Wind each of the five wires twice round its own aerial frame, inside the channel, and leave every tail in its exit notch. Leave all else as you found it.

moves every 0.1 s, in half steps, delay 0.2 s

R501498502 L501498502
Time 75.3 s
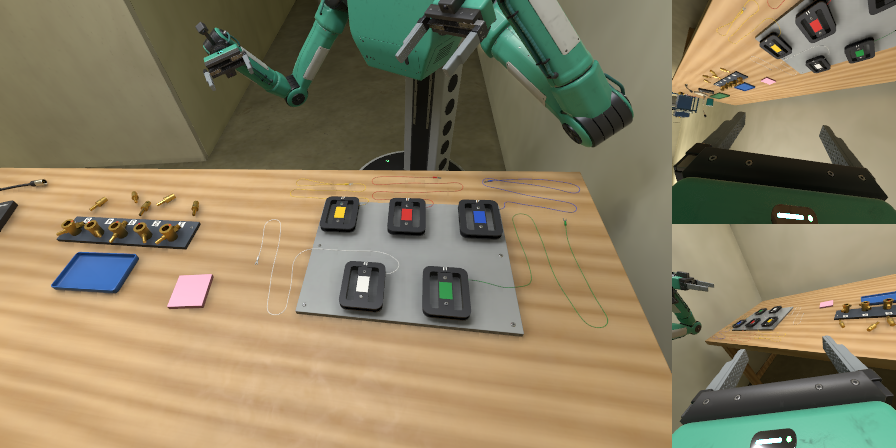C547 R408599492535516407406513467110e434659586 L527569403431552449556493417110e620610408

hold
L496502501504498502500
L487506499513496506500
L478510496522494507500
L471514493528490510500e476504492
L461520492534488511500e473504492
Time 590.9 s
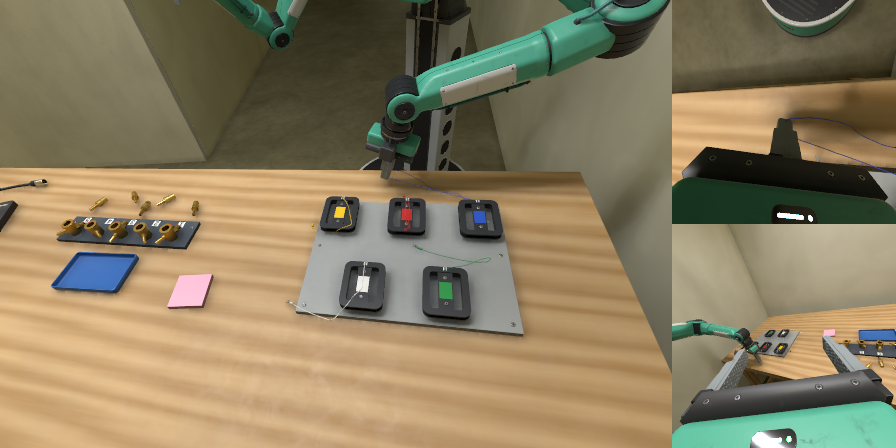C547 R407544492534516407406514468110e431603592 L510640411483598510588520458000e609560405

L503518501497502499500
L503518501
L501512502499500498513
L498504504500500500500
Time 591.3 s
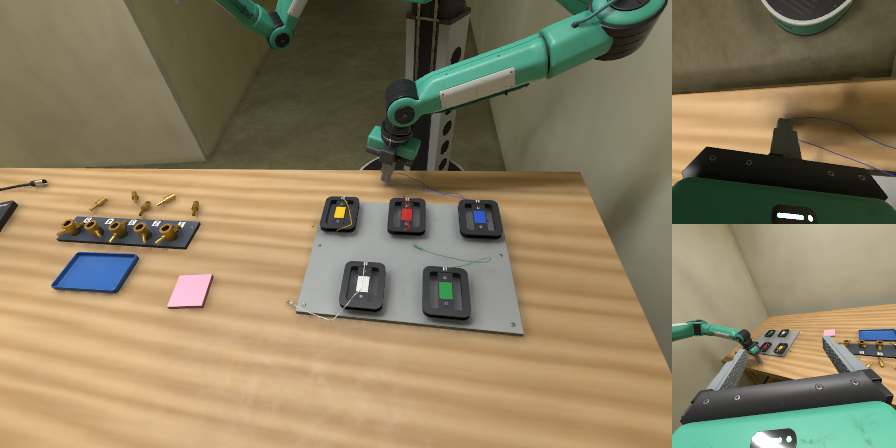C547 R407544492534516407406514468110e431603592 L510643411483598509588519457000e608561405

L496500505
hold
L497498502
L489498505
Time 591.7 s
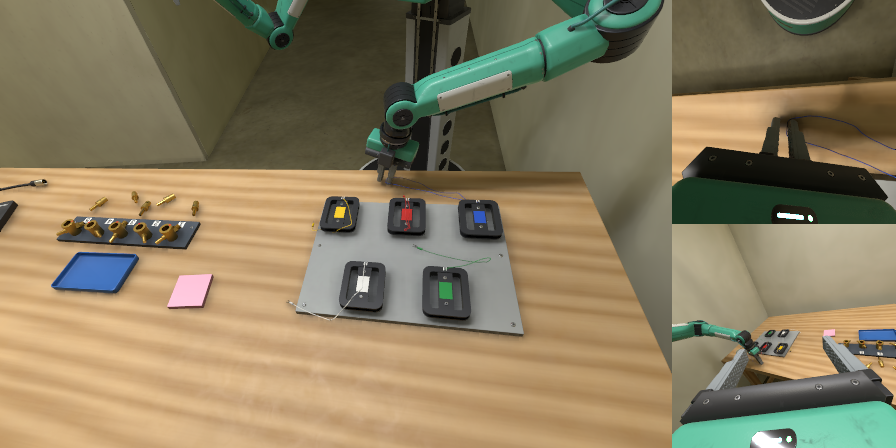C547 R407544492534516407406514468110e431603592 L510644412483598509588519457013e607562405

L482498509
L477498513
L476498511
L478498510
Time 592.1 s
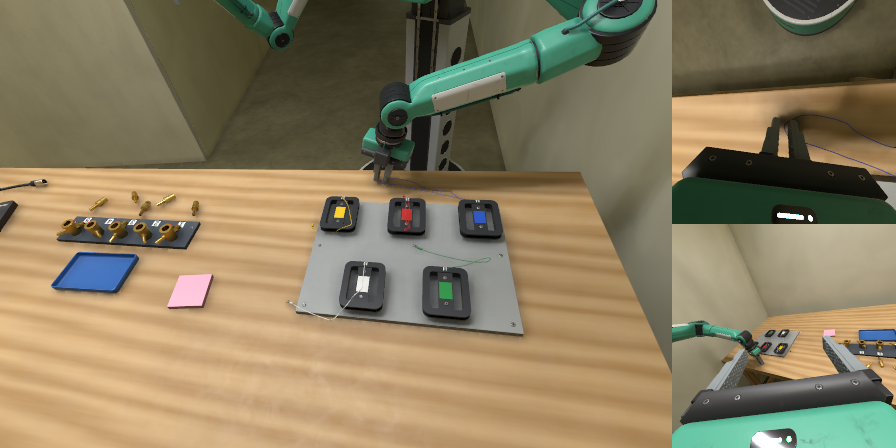C547 R408544492534516407406514468110e431603592 L507644413483598509588519457013e605563405

L476498511498500501500
L476498511
L477498513
L476498511
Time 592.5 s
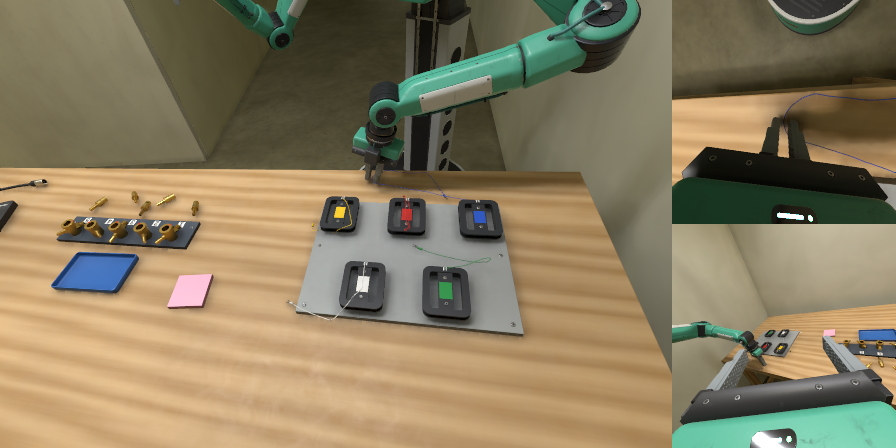C547 R407544492534516407406514468110e431603592 L501644415483598509588519457013e600565405

L478498510
L482498509
L486498507
L492498506
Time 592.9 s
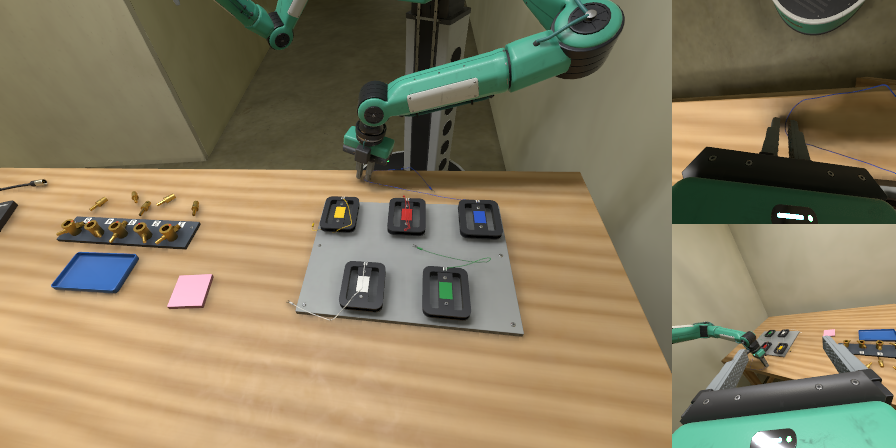C547 R407544492534516407406514468110e431603592 L496644417483598509588519457013e595567405

hold
hold
hold
hold
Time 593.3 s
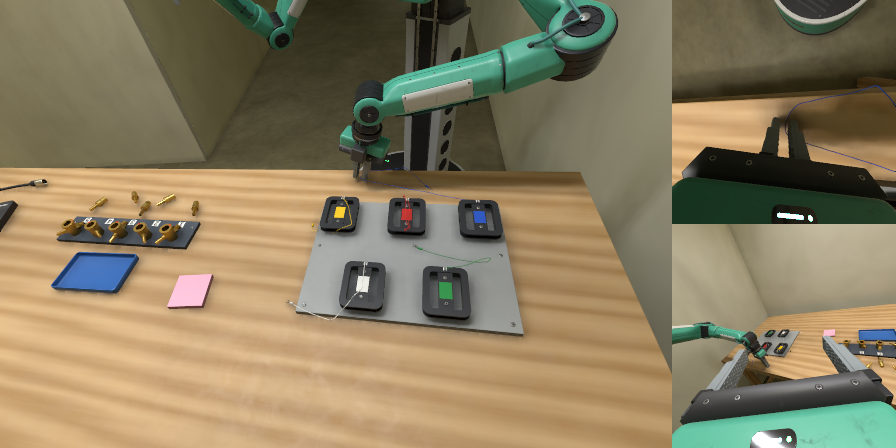C547 R407544492534516407406514468110e431603592 L494644418483598509588519457013e593568405

L489498505
L477498508
L471498507498498501500
L471498507
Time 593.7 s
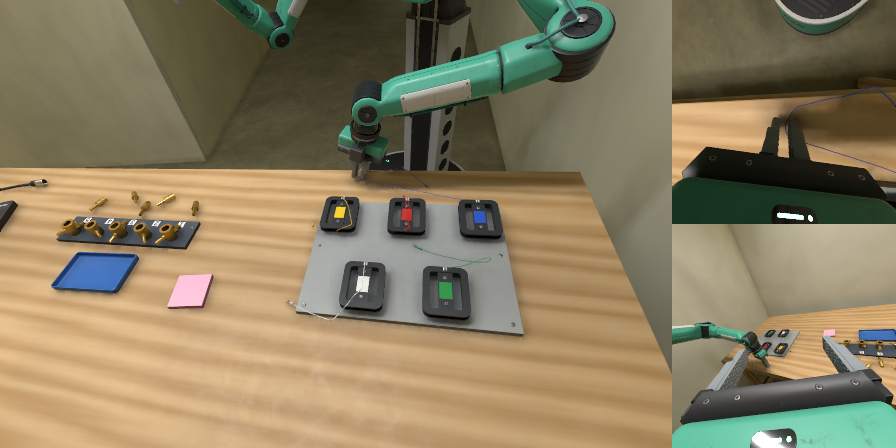C547 R408544492534516407406514468110e431603592 L493644418483598509588519457013e592569405

L472498509
L472498509500498500500
L472498509
L472496509498498501500
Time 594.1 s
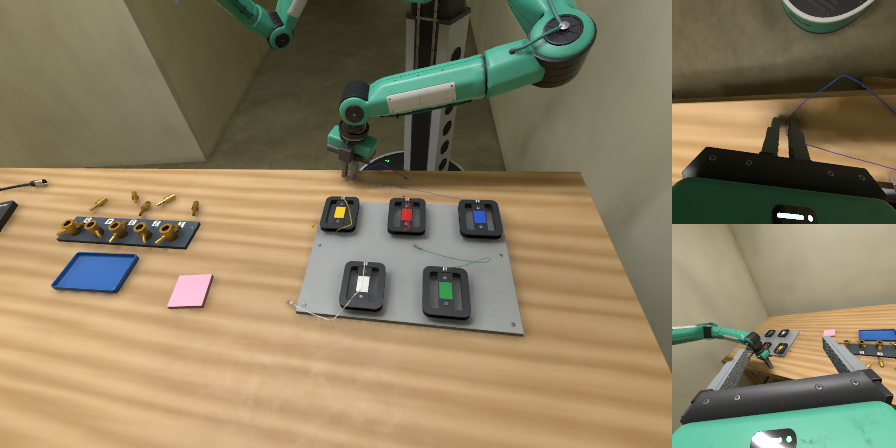C547 R407544492534516407406514468110e431603592 L486645420483598508588519457013e586571405

L473496506
L471498507500498500500
L472500509e465502502
L472498509500498500500
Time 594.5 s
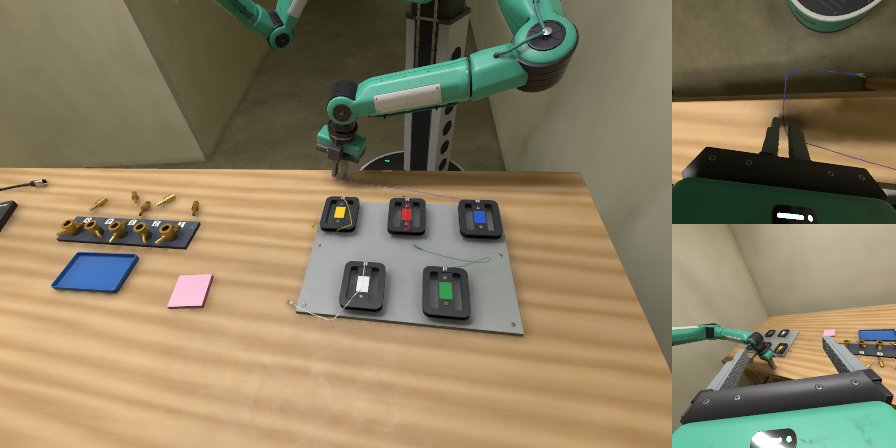C547 R407544492534516407406514468110e431603592 L480644421482598507589519459013e580572406

L473496506
L471498507498498501500
L474498508
L472498509500498500500
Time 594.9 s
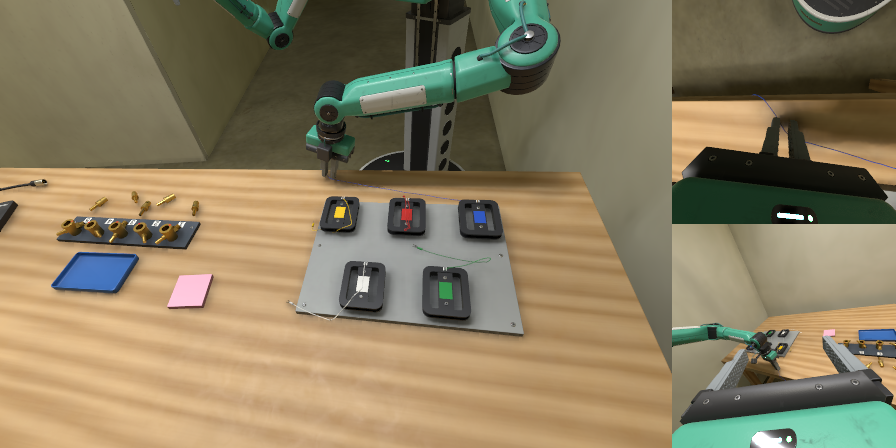C547 R407544492534516407406514468110e431603592 L473644423482598507590519460013e574573406

L473498506
L474498508500498500500
L477498506
L482498505
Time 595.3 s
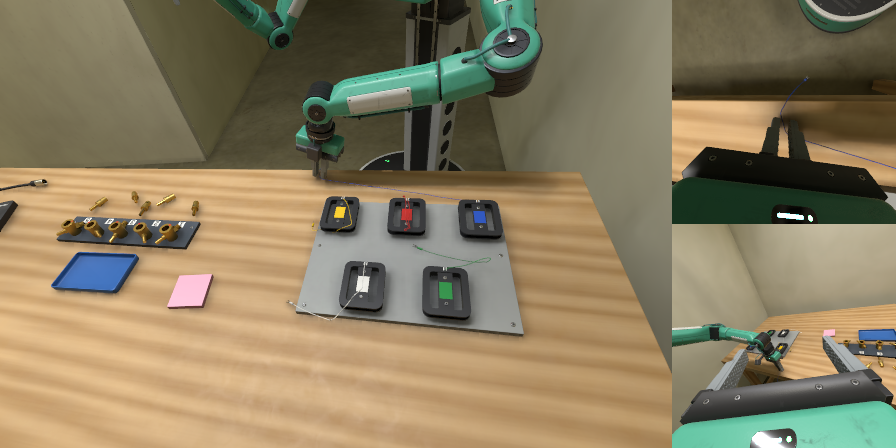C547 R407544492534516407406514468110e431603592 L467644424483598507590519461013e567574408

L492498503
hold
L501498502500498500493
L501498502500498500493
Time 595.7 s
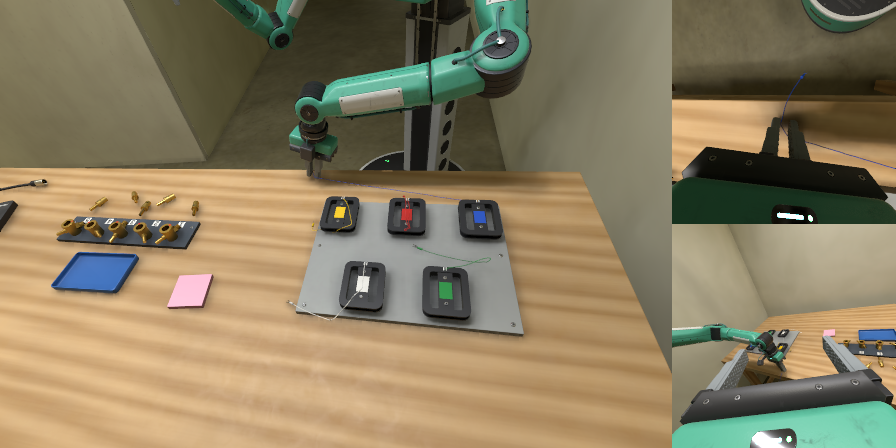C547 R407544492534515407406514468110e431603592 L463644425483598507591519462013e563574409

L501498502501500502495
hold
hold
hold
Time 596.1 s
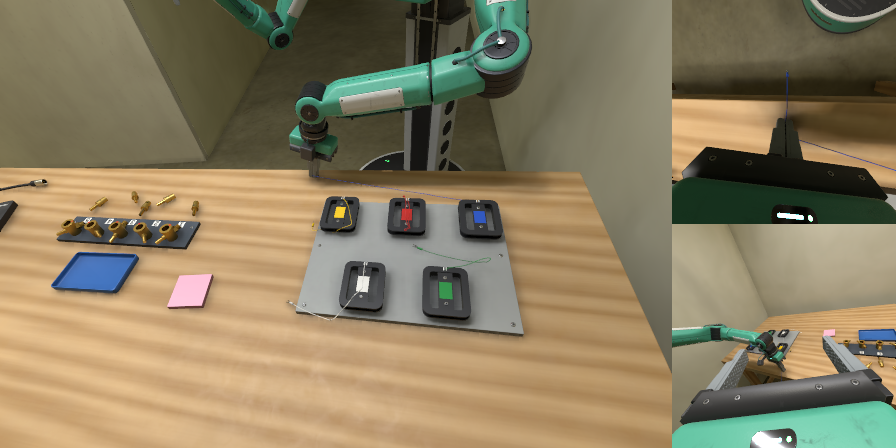C547 R407544492534516407406514468110e431603592 L463644425482598507591519463000e564575409

hold
hold
hold
hold
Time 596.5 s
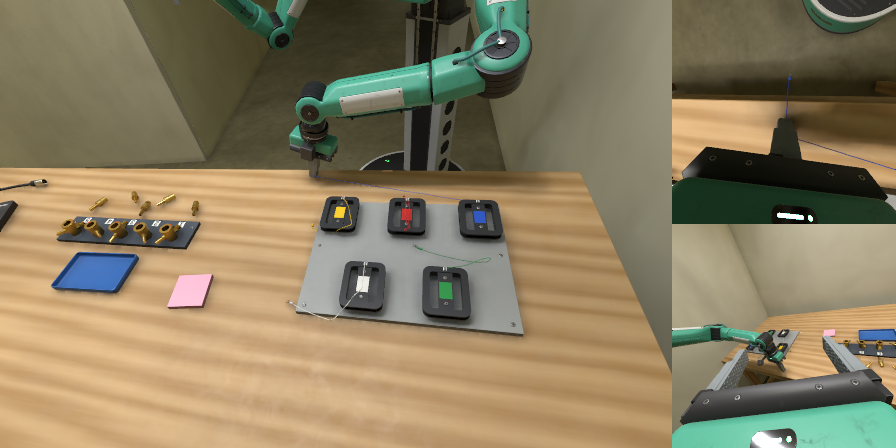C547 R407544493534515407406514468110e431603592 L463644425482598507591519463000e564575409

hold
hold
hold
hold
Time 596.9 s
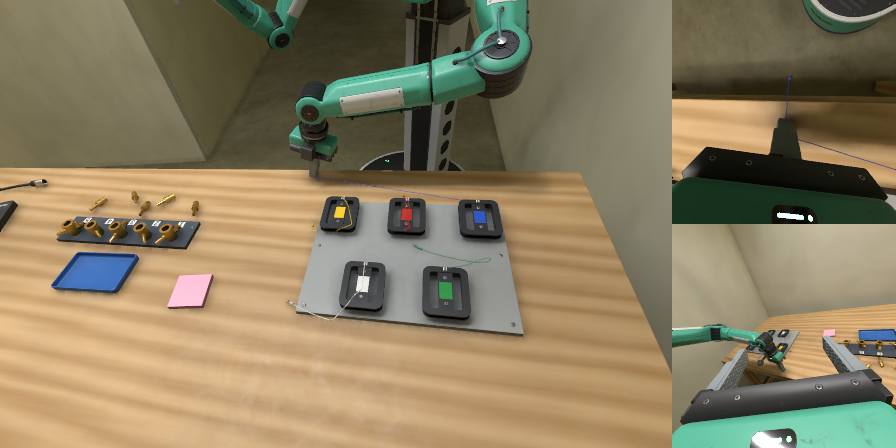C547 R407544492534515407406514468110e431603592 L463644425482598507591519463000e564575409

hold
L499482503
L497468507
L499462506
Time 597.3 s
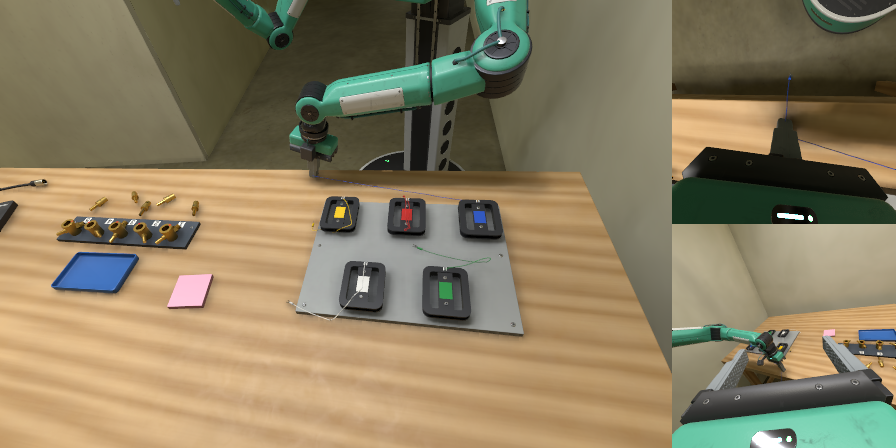C547 R407544492534515407406514468110e431603592 L463644425482598507591519463000e564575409

L499462503
L498460501
L496462498
L486472476500492500500
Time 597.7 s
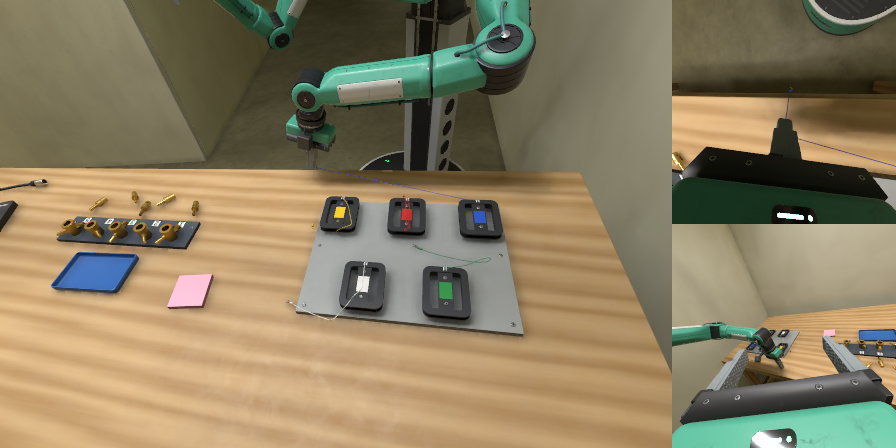C547 R407544492534516407406514468110e431603592 L463636425482598507591519463000e564572408

L473480448500482500500
L468486435501478502500
L470490433501476502500
L473492431501476502500
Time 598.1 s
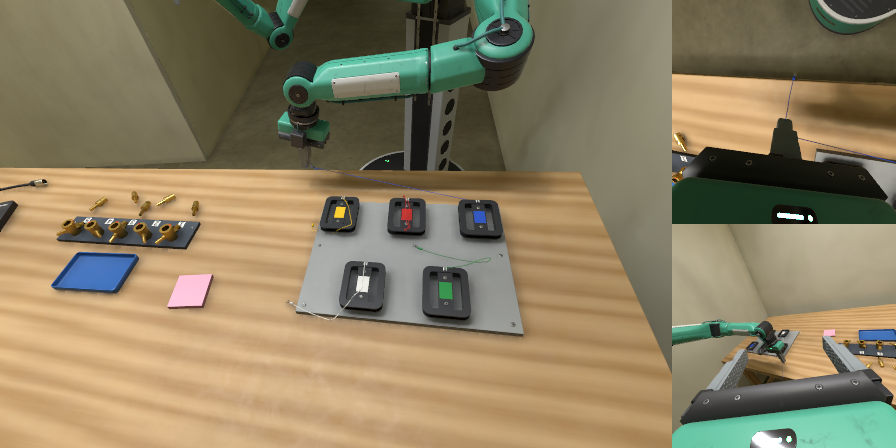C547 R407544492534516407406514468110e431603592 L459631417482598505594519471000e562569407

L475492430501478502500
L477494429499476503500
L481496431501476504500
L484498441502480503500
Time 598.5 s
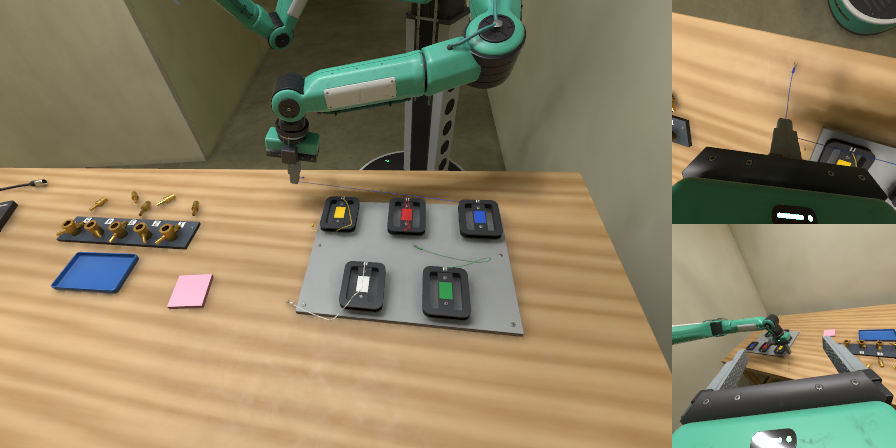C547 R407544492534516407406514468110e431603592 L455630402481598503598519488000e557567407

L486500454499484503500
L492498477499490503500
L494496494
hold
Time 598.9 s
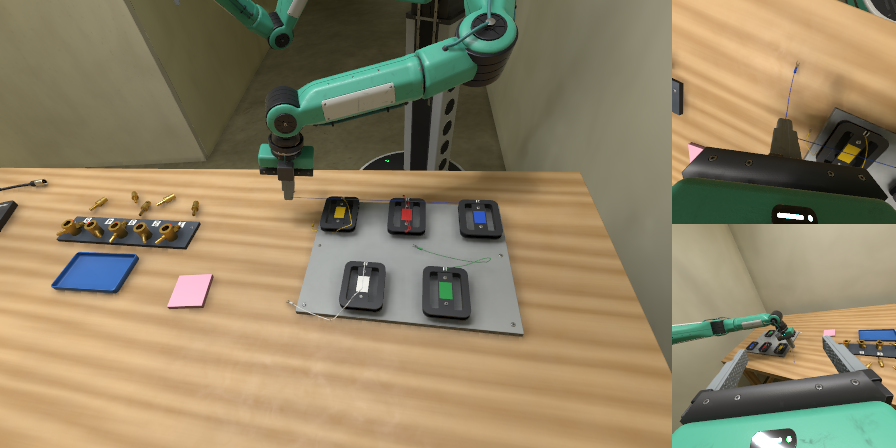C547 R407544492534516407406514468110e431603592 L452631390480598501598520502000e554566407

L495496503
L495498503
L499510503499500498500
L507524503499500496500
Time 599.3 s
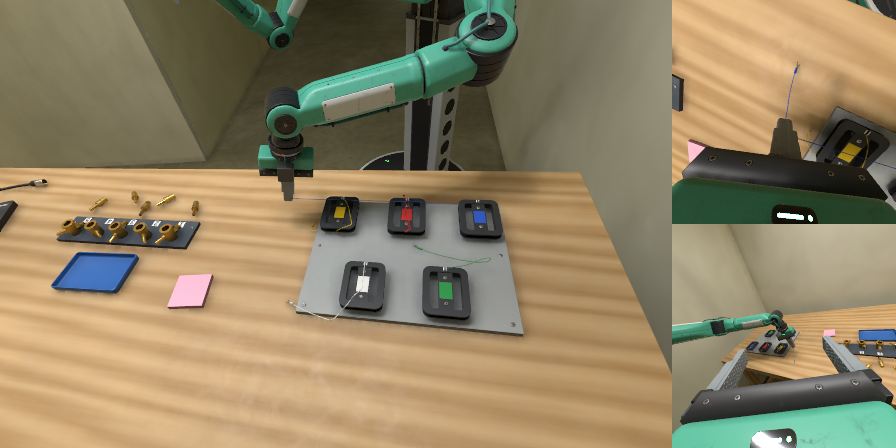C547 R408544492534516407406514468110e431603592 L452630389480598501598520503000e554566407

L508532502498500494500
L510534501500500493500
L510534501500500493500
L507534500500500493500
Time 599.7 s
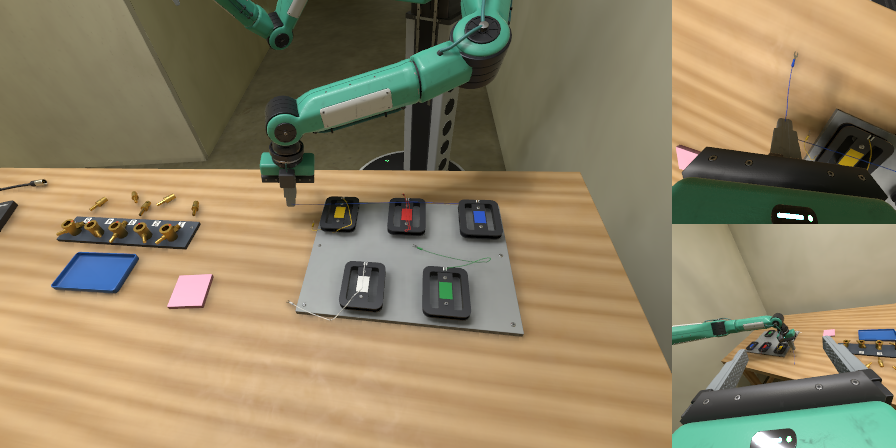C547 R407544493534516407406514468110e431603592 L453636389484599500599516503000e552568408

L503528501498500494500
L503518501499500496520
L504506502
L506500501
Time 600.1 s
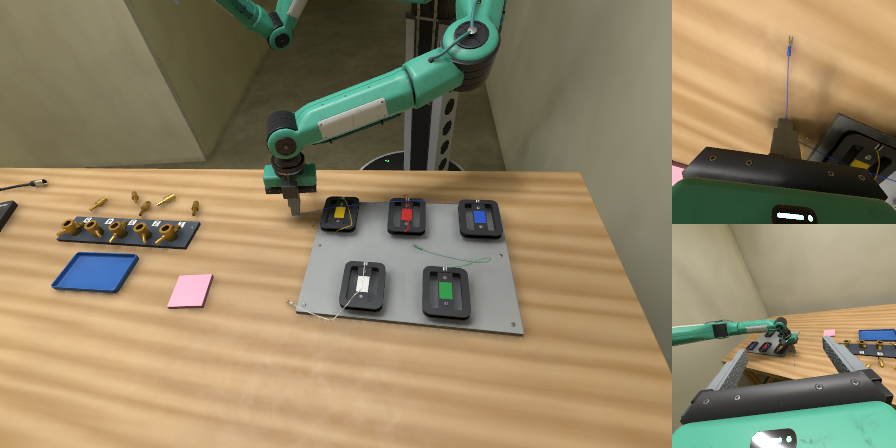C547 R407544492534516407406514468110e431603592 L454643389489599500599511503002e549570411

hold
L504496499
L510494501
L514488500
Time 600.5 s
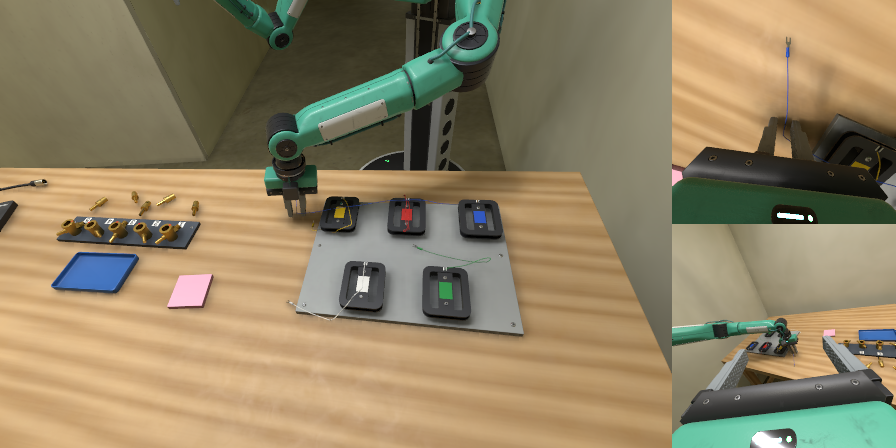C547 R407544492534515407406514468110e431603592 L455644389490599501599510503020e549570411

L512476499
L507464500
L504460502
L504462502
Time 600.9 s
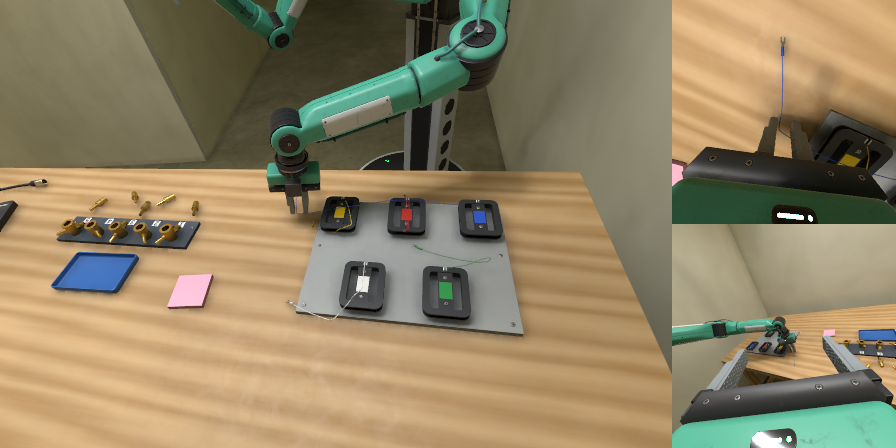C547 R407544492534516407406514468110e431603592 L457640389490599501599510503020e552569409

L506466501
L504474499
L503486501
hold
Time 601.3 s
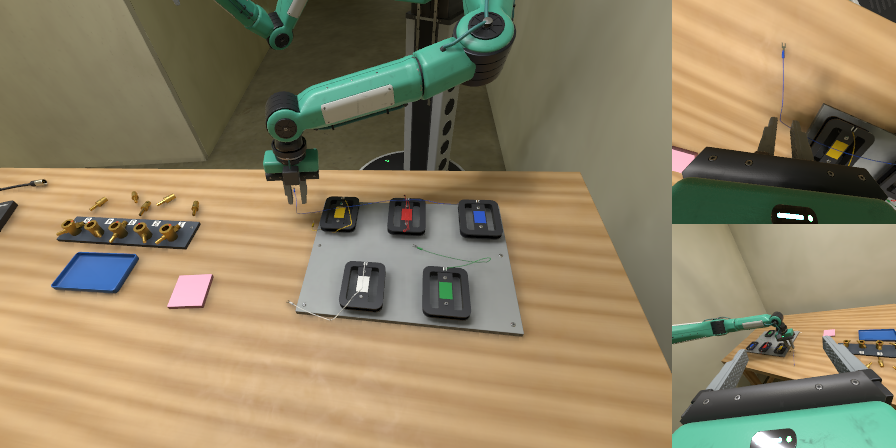C547 R407544493534515407406514468110e431603592 L457633389490599501599510503020e553566407

hold
L503498501493544500500
L503498501484586498500
L504496499482600498500
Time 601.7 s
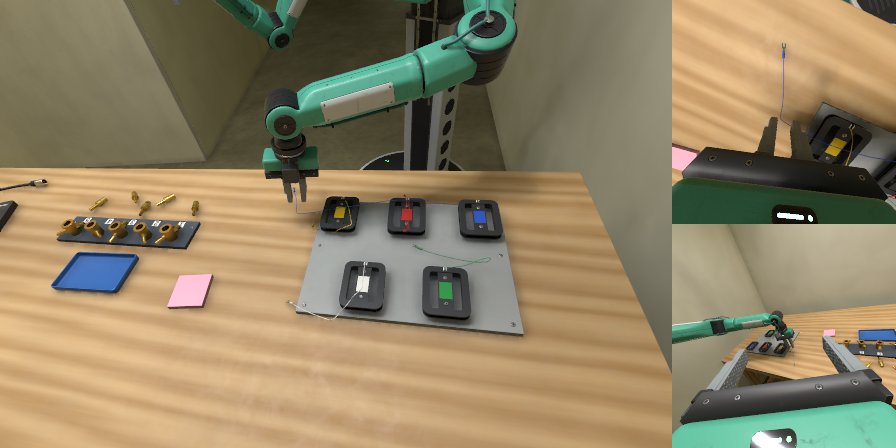C547 R407544492534516407406514468110e431603592 L457632389490599500599510499020e554565407

L507498500483602497500
L509498499485602496500
L509498499485600496500
L511496498484600494500
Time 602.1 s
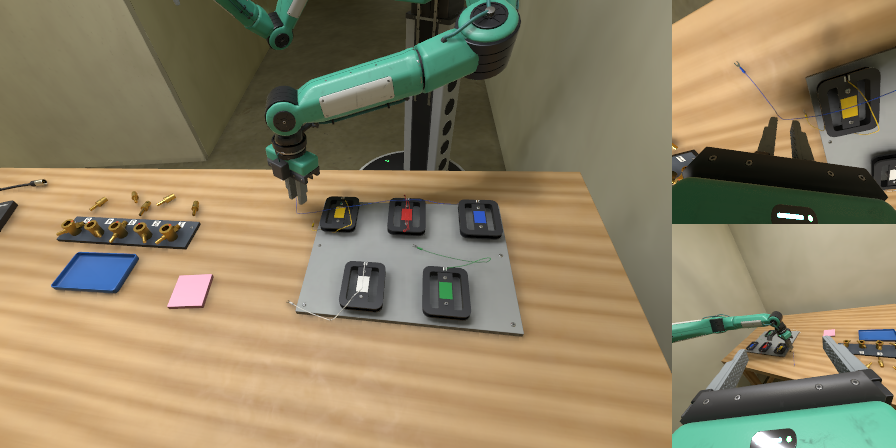C547 R407544493534515407406514468110e431603592 L458632389491599495570503429020e554562405

L511498498483600492500
L511498498484600491500
L512498497486600490500
L514498496485600488500
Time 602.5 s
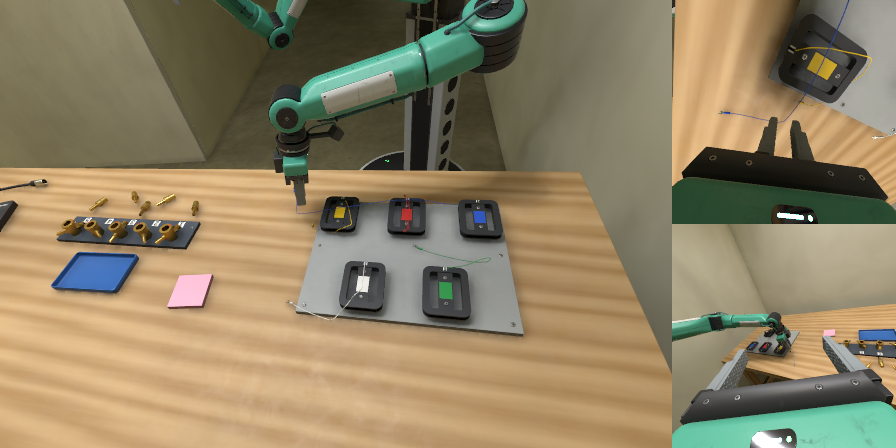C547 R407544492534515407406514468110e431603592 L460632388491599490501490400020e555559404

L513498498484600487500
L512498499486602486500
L513498498486600486500
L514498496484600484500
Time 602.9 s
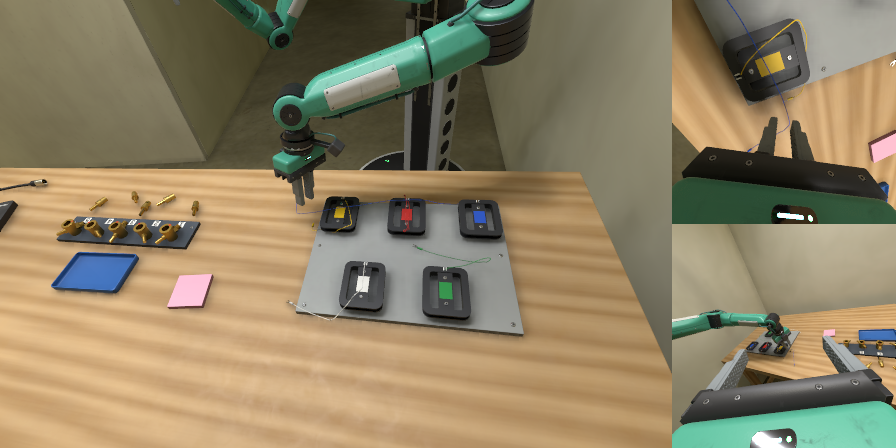C547 R407544492534516407406514468110e431603592 L462632387491599486430484430020e557555402

L512498497486600483500
L511498498487598480500
L511498498485600481500e492476496
L509498499487600480500
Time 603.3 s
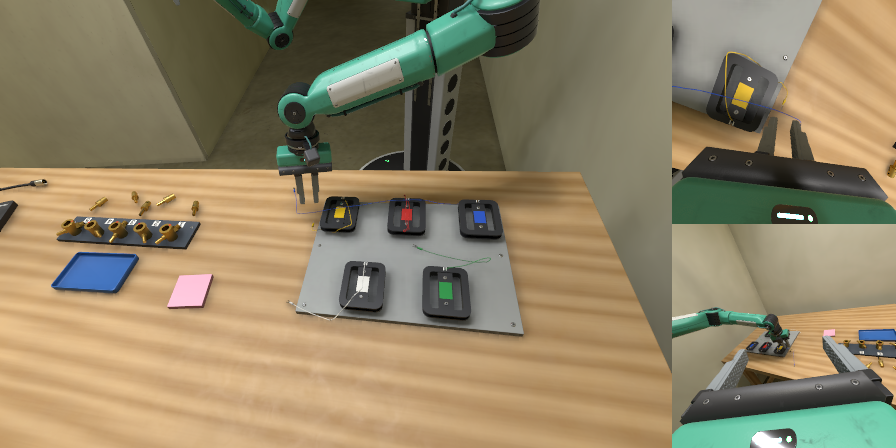C547 R407544492534515407406514468110e431603592 L465632386492598482400492500020e558551401

L511498498486600478500
L509498499484598477500
L507498500486596476500
L504498502488578479500
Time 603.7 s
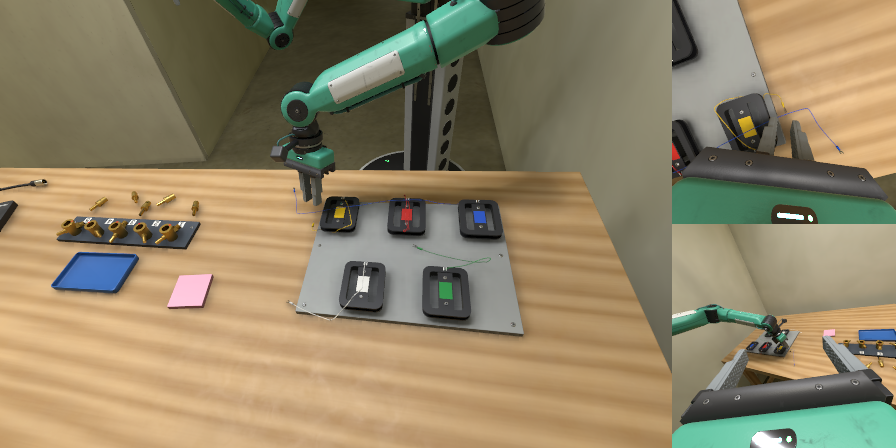C547 R407544492534515407406514468110e431603592 L466632386492597477428510569020e558546400

L503498501492560484500
L503498501495540489500
L503498501496524493500
L501498502498512497500
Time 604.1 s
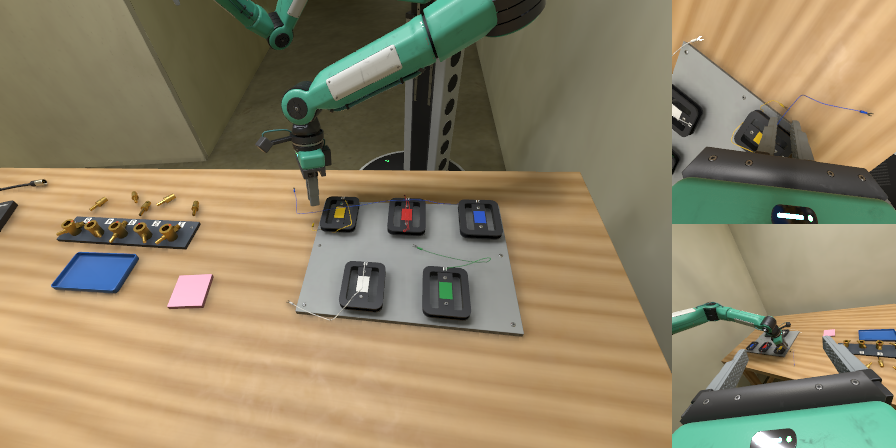C547 R407544492534515407406514468110e431603592 L467632386493596474477524594020e557542399

L501498502499506498500
L503498501500502500500
hold
hold
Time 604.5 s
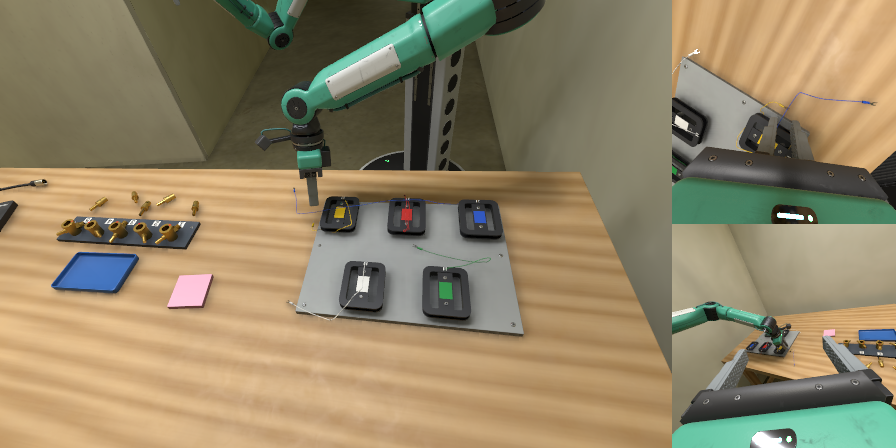C547 R407544492534515407406514468110e431603592 L467632386493596473487526596020e556542399

L501498502
L500500500
L501512497
L501524494
L500528493
